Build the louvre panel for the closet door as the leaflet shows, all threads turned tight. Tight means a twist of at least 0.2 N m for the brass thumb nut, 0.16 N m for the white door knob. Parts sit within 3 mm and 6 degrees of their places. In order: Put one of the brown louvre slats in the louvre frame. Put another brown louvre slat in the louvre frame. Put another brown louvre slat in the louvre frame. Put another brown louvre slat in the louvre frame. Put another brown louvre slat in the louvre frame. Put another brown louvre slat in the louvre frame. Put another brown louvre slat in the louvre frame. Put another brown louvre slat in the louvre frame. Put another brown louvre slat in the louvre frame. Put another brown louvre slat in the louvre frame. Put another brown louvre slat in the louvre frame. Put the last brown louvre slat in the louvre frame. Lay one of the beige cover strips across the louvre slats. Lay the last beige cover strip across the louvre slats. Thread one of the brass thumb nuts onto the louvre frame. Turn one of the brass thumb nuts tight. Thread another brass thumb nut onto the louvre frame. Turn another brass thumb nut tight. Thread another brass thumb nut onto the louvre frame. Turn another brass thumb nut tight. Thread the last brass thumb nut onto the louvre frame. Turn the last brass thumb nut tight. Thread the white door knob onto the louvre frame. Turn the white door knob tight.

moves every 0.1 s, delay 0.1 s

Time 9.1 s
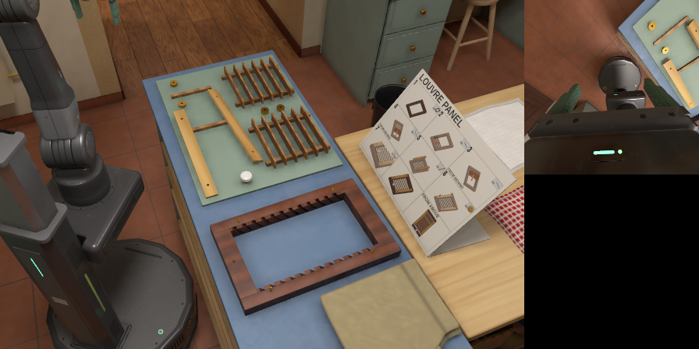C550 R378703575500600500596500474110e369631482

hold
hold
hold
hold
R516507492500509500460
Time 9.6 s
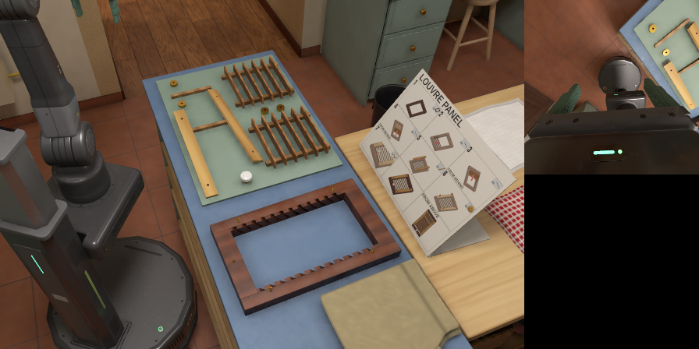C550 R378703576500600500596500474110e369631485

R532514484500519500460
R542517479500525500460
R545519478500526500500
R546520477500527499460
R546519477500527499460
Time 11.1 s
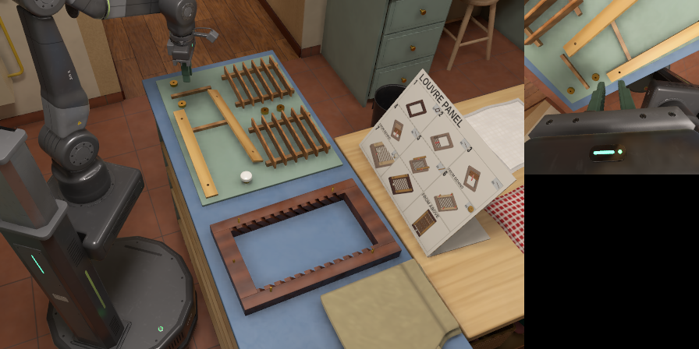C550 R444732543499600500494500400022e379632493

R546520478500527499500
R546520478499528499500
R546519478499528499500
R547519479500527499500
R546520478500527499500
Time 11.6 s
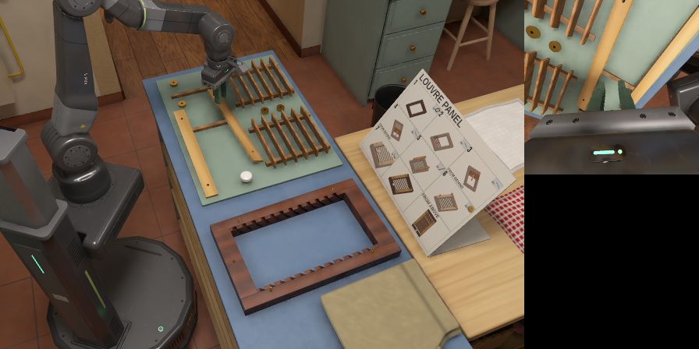C550 R472744530499600500441500419022e396636501

R545520478500527499500
R545519478500527499500
R542519479499525500500
R532520484499519500500
R520518490500512499500
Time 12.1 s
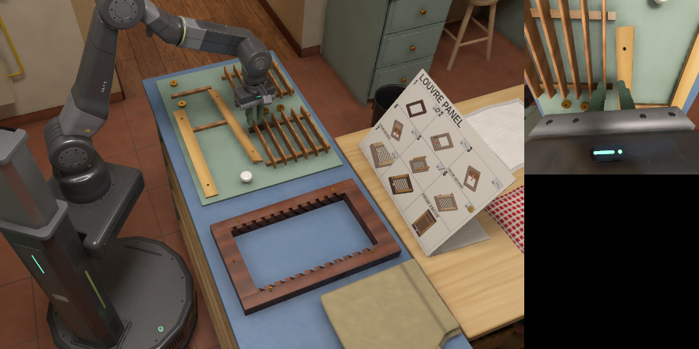C550 R494754519499600500412499453022e418645503

R508510496500506499500
R501503499
hold
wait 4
R498498500
hold
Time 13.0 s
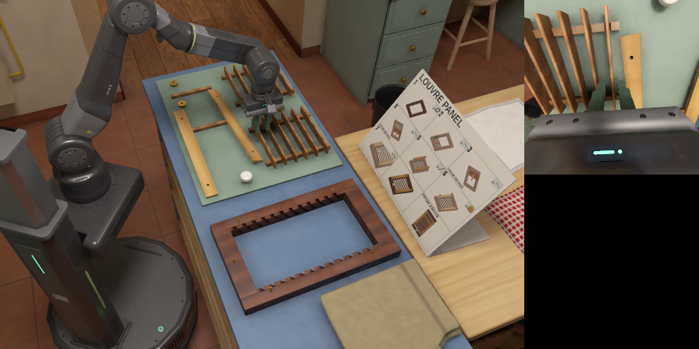C550 R499760517500600500407500464022e424649504

hold
hold
R499509499
R499518498
R499520498
R499516499
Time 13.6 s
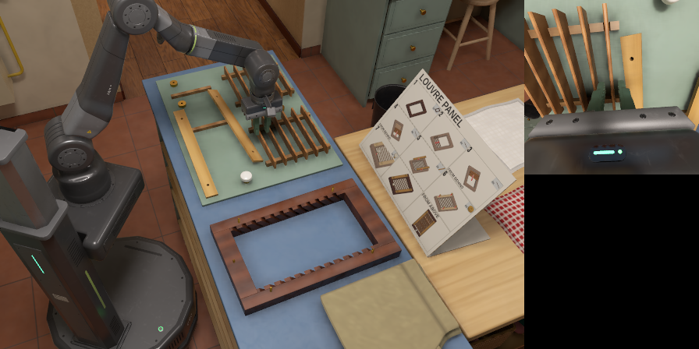C550 R499763516500600500407500464022e425650504

R499509499
hold
hold
R499499500501500499478
hold
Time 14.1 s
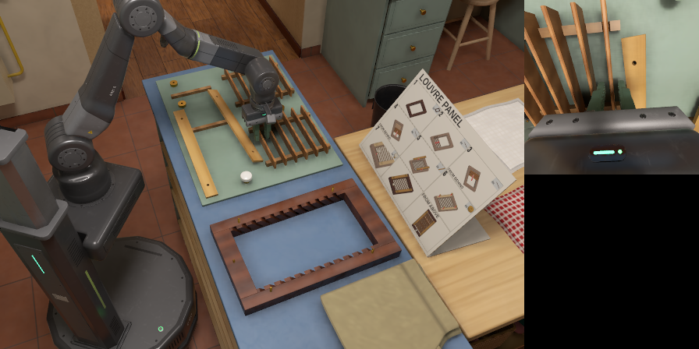C550 R499768516500600500407500464022e428651505

hold
hold
hold
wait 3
R499481500
R499464497
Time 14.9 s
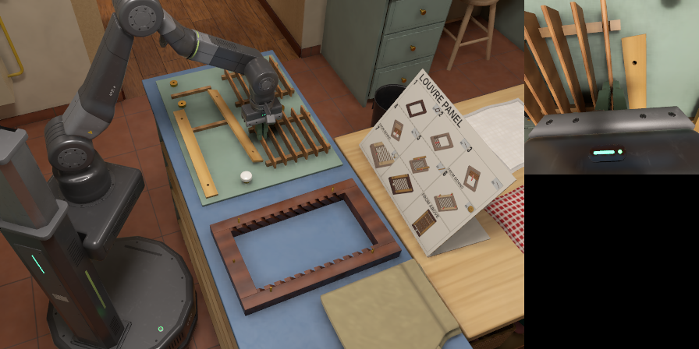C550 R499768516500600501407501464005e427651505

R496461486501500498500
R493470473502500496500
R490483460503500494500
R489494453504500492500
R489499451504499492500
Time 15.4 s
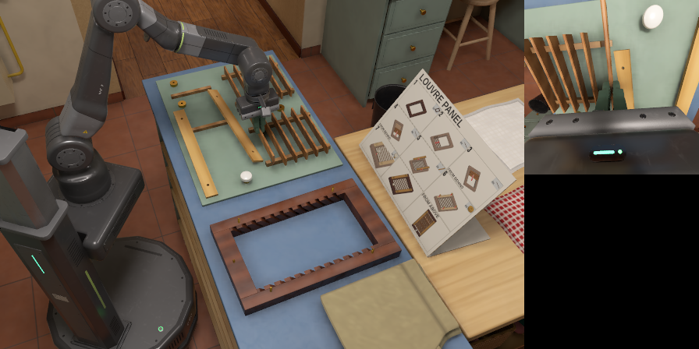C550 R498753508505600503407505464005e416643496

R489499451504499492500
R489499451504499491500
R488499451504500491500
R488499451504500492500
R489499451503499492500
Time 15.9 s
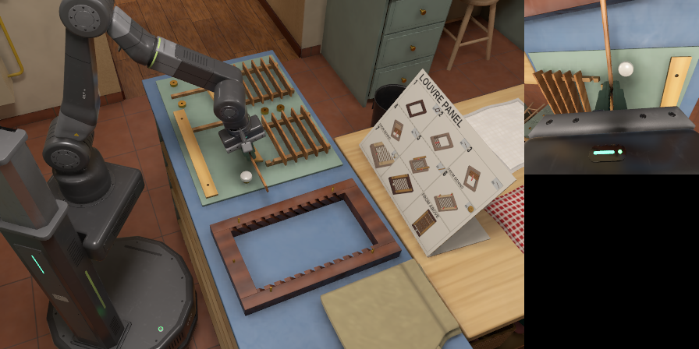C550 R491752479522597512410525464005e406638484

R489499451503499492500
R489499451504499492500
R489499451504499492500
R489499452504500492500
R489498452504500492500
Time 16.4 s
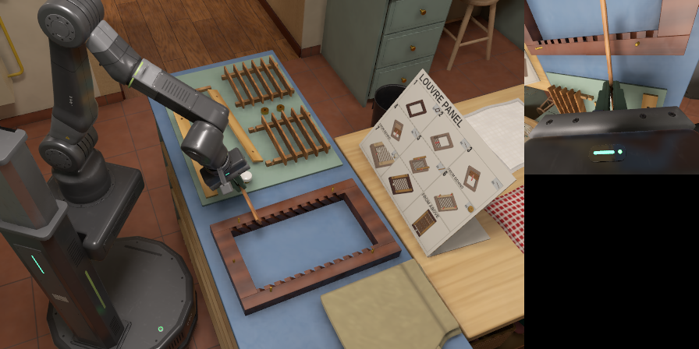C550 R486752452536591520416541465005e402636472

R489498452504499492500
R489499452504499492500
R489499452504499492500
R490500453504499492500
R493503457503499492500
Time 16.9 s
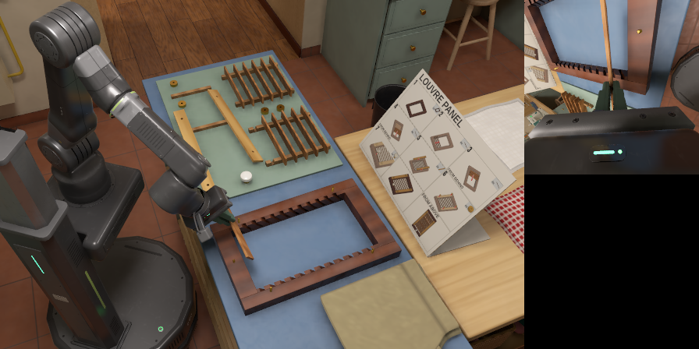C550 R480751427548583527423555468005e402639458

R501511472502500494500
R510518488501500497500
R514520500
R513517505
R507509505
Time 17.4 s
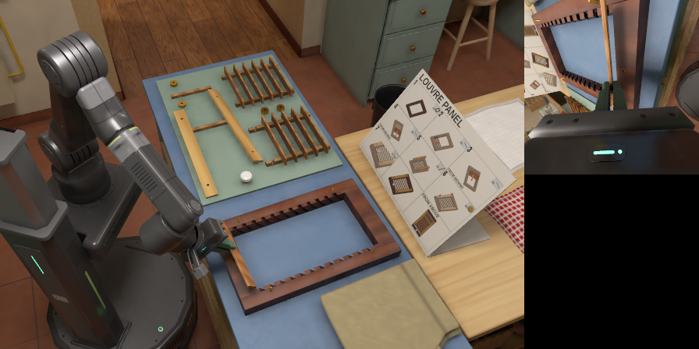C550 R482758411556577531429564470005e409645445

R502503503
hold
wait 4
R500499502
hold
hold
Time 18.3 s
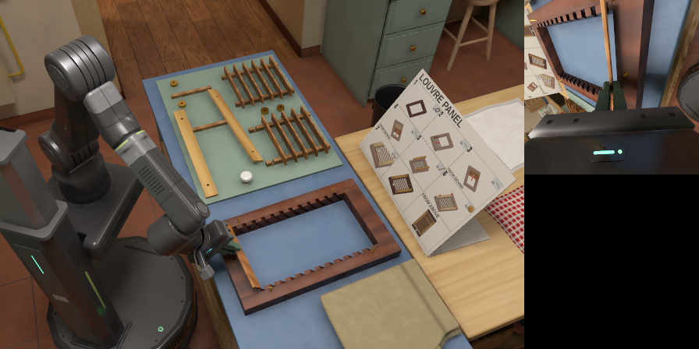C550 R484761413556577531429564470005e411646444

hold
R500500501500500499500
R501502501
R501504501
R502505501
R503504500500501500500
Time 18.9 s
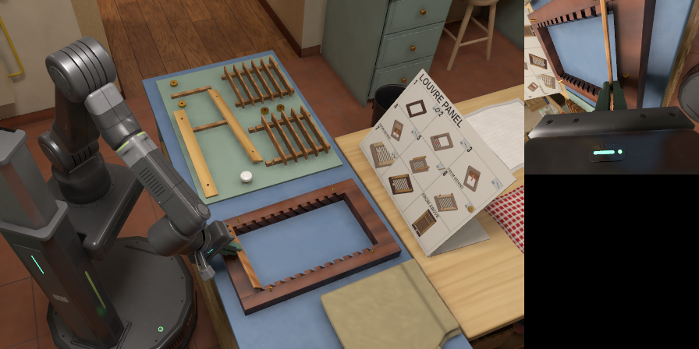C550 R485762413557576531430565470005e412647444

R503503499
R503503500499501499500
R502503502498502499500
R502503503498502499500
R502503503498502499500
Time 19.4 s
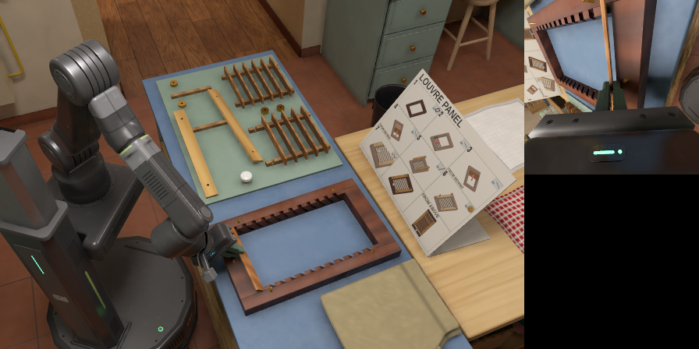C550 R486764412558576530430565471005e413648443

R503504503498502499500
R502503503498502499510
R500501502499501500506
hold
hold
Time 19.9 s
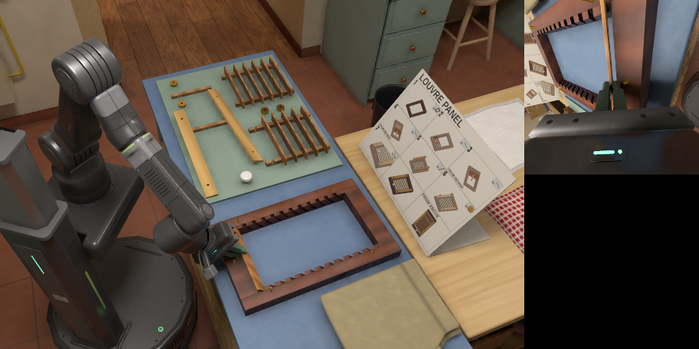C550 R488766413560576525430565471005e414648444

hold
hold
hold
hold
R491488499
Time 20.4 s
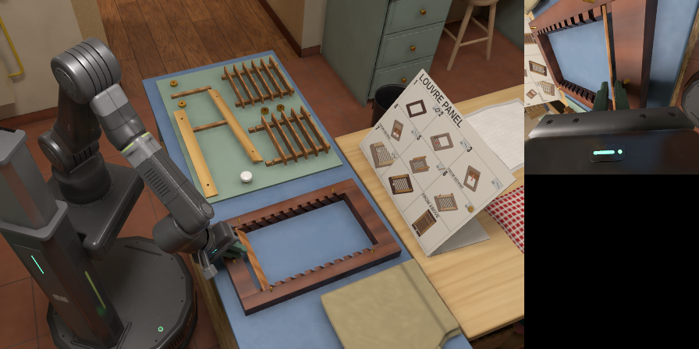C550 R488766413560576525430565471010e414648444

R483477500499500501512
R485475514498500503500
R494482532498500506500
R504491544497500508500
R509497548496500508500
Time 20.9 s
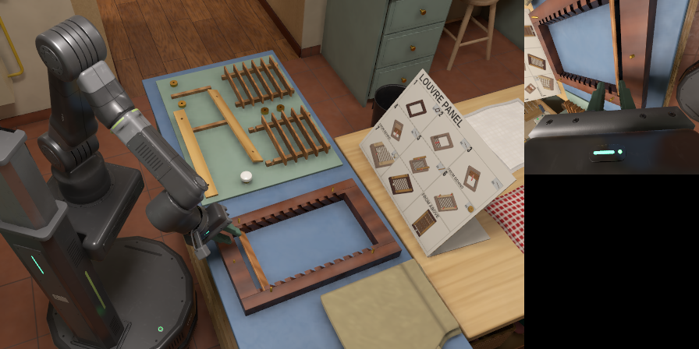C550 R483757419556579523427561470022e406642453

R511500549496500508500
R511500549497500508500
R511500550497501508500
R511500550496501508500
R511500550496500509500
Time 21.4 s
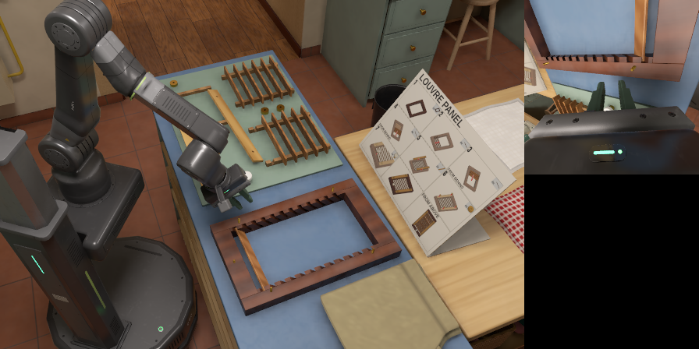C550 R489757448542589517417545467022e406638469

R511500549497500509500
R512500549497500508500
R511500549497501508500
R511500549497501508500
R511500549497500508500
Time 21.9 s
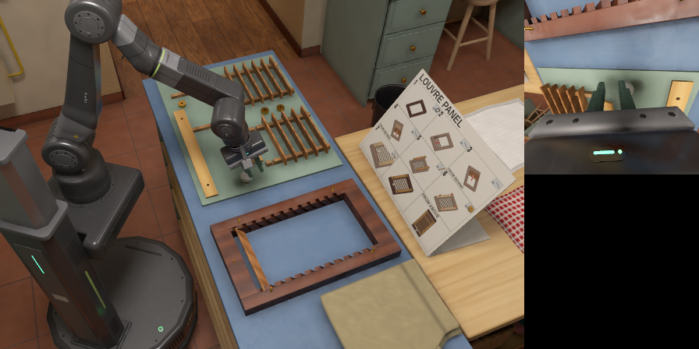C550 R496757475526596510411528464022e411639482

R511500549497500508500
R511499548497500508500
R511499548497500508500
R510499548497501508500
R510500548497501508500
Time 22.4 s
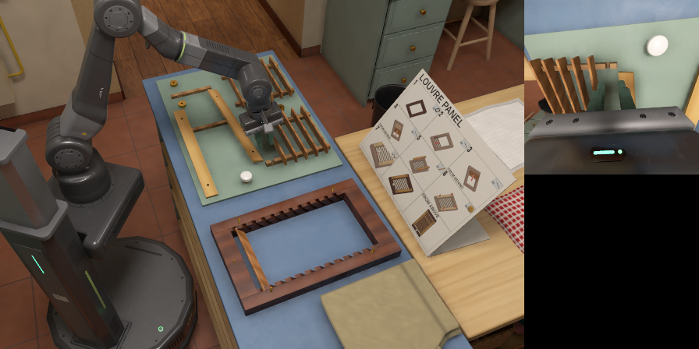C550 R502757498513599504408513463022e420644494

R510501545498500507500
R508505535499500506500
R505509523499500504500
R501507511
hold
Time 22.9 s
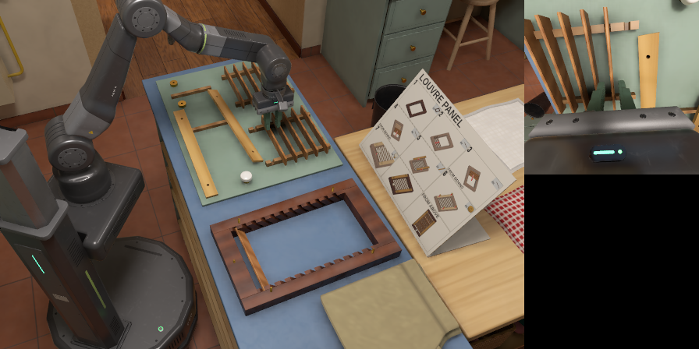C550 R508760520500600500407500464022e429652506

hold
R499499499
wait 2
R499499499
R499499498
hold
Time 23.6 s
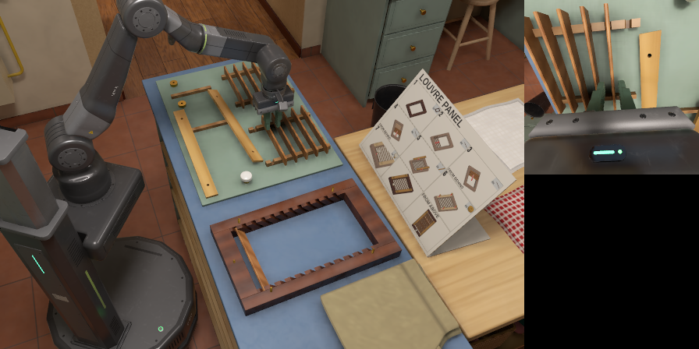C550 R507760520500600500407500464022e429653506

hold
hold
R499508499
R499517498
R499520498
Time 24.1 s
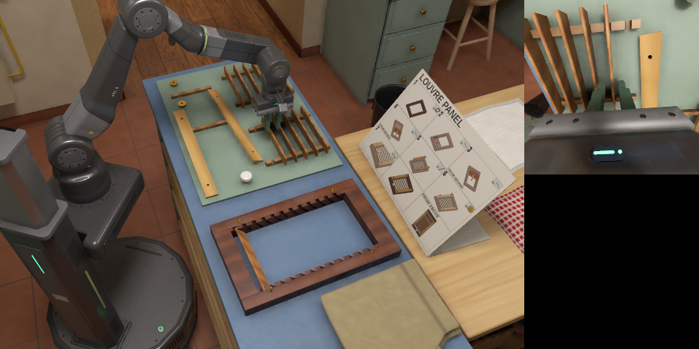C550 R507762519500600500407500464022e430653506

R499516499
R499508500
R499502500
hold
R498499499500500500478
hold
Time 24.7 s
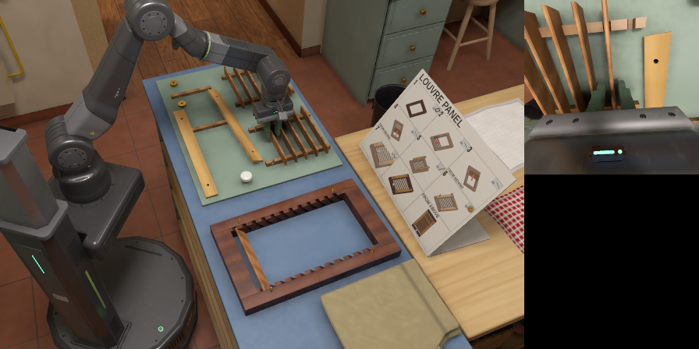C550 R507768519500600500407500464022e433655507

R499499500
hold
hold
hold
hold
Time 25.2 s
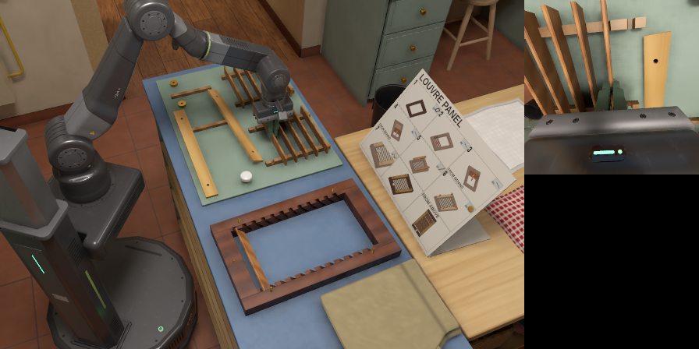C550 R507768519500600500407500464005e433655507

hold
R499482499
R498465497
R495461486501500498500
R493469472502500496500
R491482460504500493500
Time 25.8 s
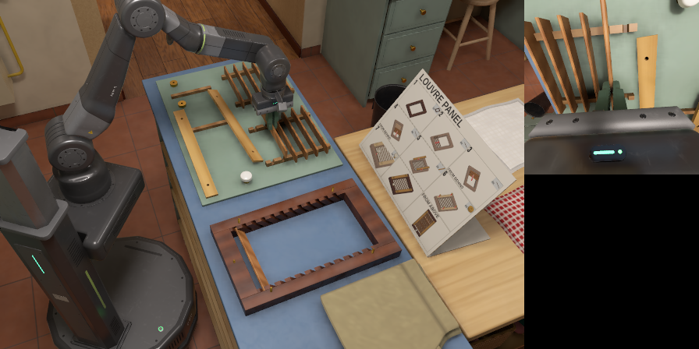C550 R507759518501600500407501464005e427651504

R489494453504499492500
R488499450504499492500
R488499450504500492500
R487499450504500492500
R487499451504499492500
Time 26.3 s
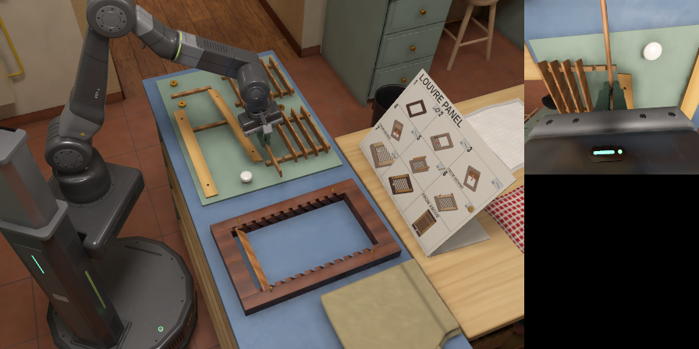C550 R501753492515598508408517464005e416642490

R488499451504499492500
R488499451504500491500
R488499451503500492500
R488499451503499492500
R488499451504499492500
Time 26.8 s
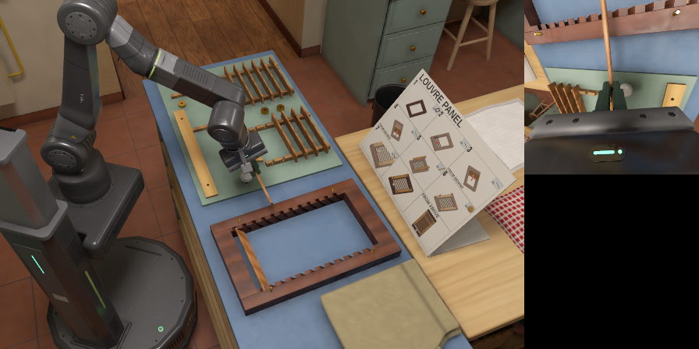C550 R495753468529594516412533465005e408638478

R488499451504499492500
R488498451504499492500
R488498451504500492500
R488498451504500492500
R488499452504499492500
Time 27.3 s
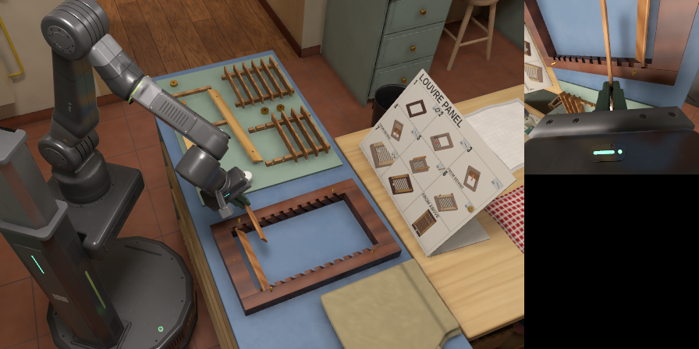C550 R489752438544586524420550467005e406639465

R489500453504499492500
R492503457503499492500
R501511471502500494500
R510518487502500497500
R514520500
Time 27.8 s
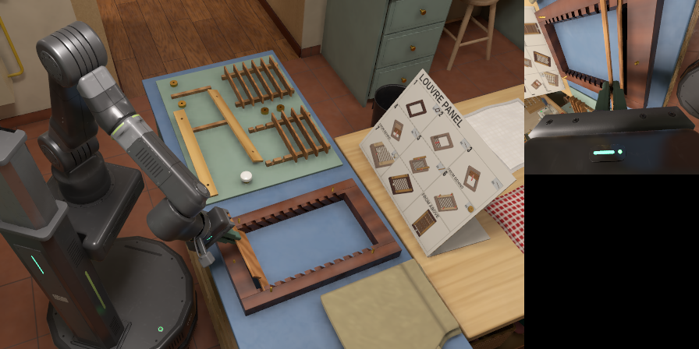C550 R484753415555578530428562470005e408643449

R513517505
R507510505
hold
hold
hold
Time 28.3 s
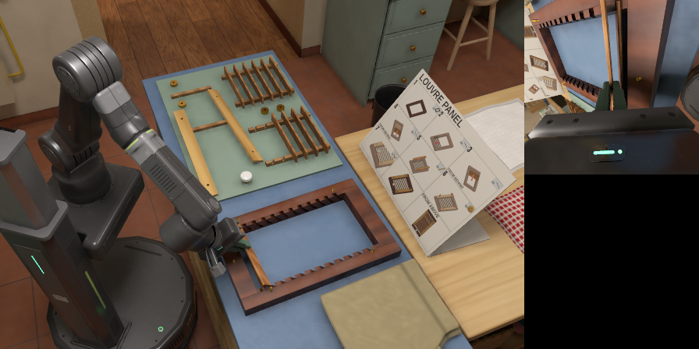C550 R490761415556577531429564471005e414648445

hold
hold
R499499502
R500499503500500499500
hold
R499500502
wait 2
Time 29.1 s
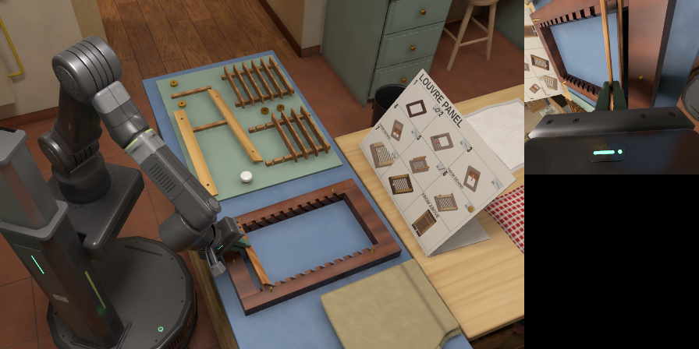C550 R490761415557576531429564471005e414648445

R500500501
R502502502
R503503502499500500500
R503504502
R503503501
R503503499
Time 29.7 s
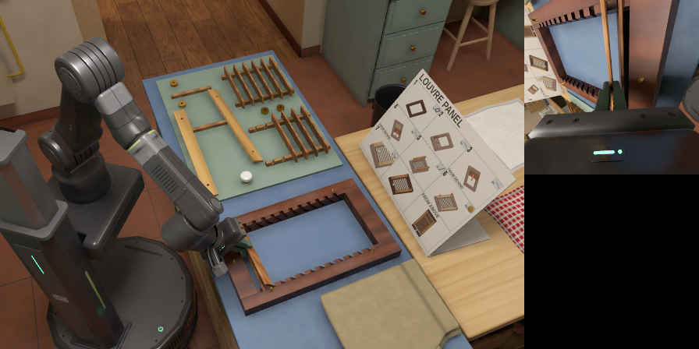C550 R491763415557577531429564470005e415648445

R503503500
R503503502498501499500
R503503503497502499500
R502503503498502499500
R502504503498502499500
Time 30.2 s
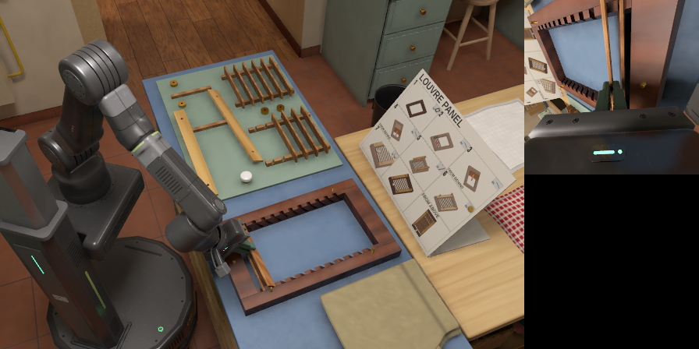C550 R493765415558577528429564470005e417649445

R502504503
R502503503499501500500
R502504503
R503504503
R503504503
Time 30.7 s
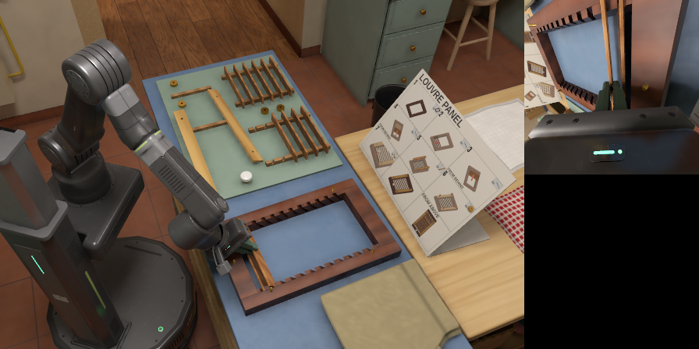C550 R495768416559577525429564470005e418650445

R502503503499501500500
R502503503
R503503502
R503504502
R503504503500500500510
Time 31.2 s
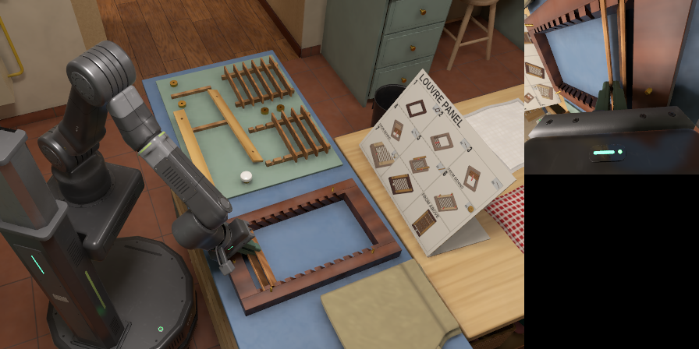C550 R497770417559577524429564470005e420651445

R502503503500500500506
hold
hold
hold
hold
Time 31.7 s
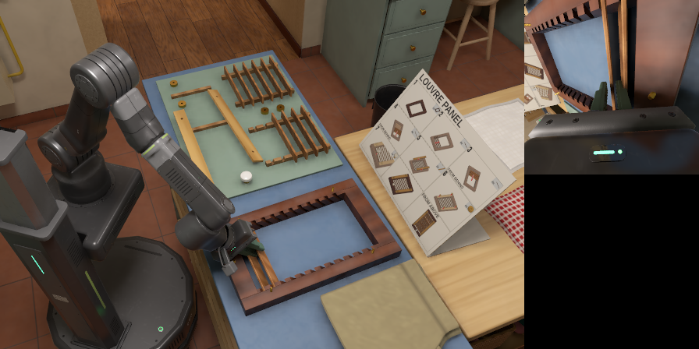C550 R498771418559577524429564470013e421652445

hold
hold
R489486497
R479473494500500500511
R476466498499500501500
R480468508499500503500
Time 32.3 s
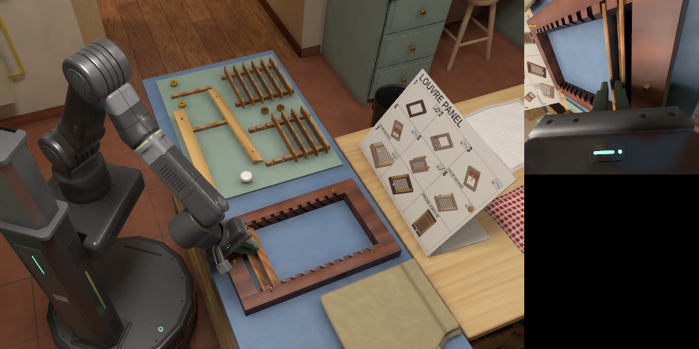C550 R495768417559577524429564470011e416648446

R492479527498500505500
R505492544497500508500
R512499552496500509500
R513500553496500509500
R512500553497500508500
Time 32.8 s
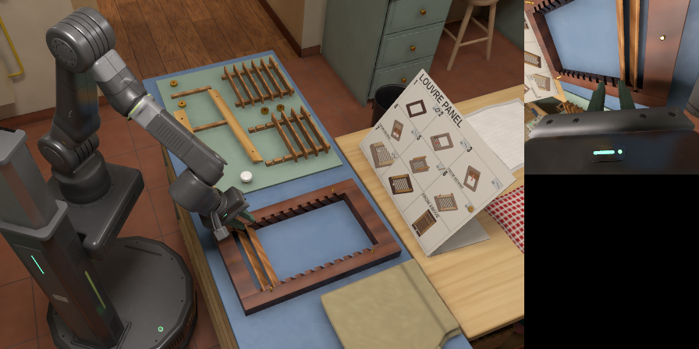C550 R492757432550584521422554468022e409641461

R513500553497500508500
R513499552496500508500
R513499552496500509500
R512500552497501509500
R512500552497501508500
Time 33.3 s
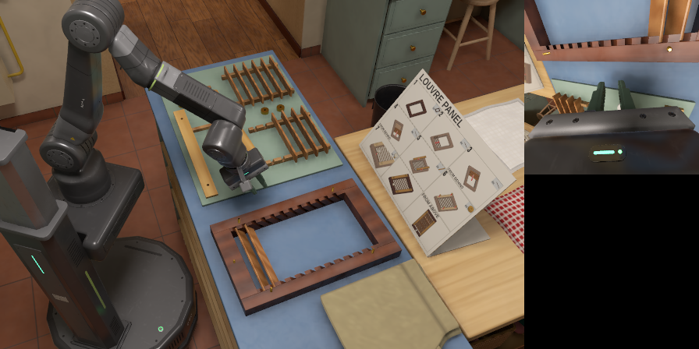C550 R499757460535592514415538465022e413640476

R512500552497501508500
R513499552497500508500
R513499551497500508500
R512500551497500509500
R512500552497500509500
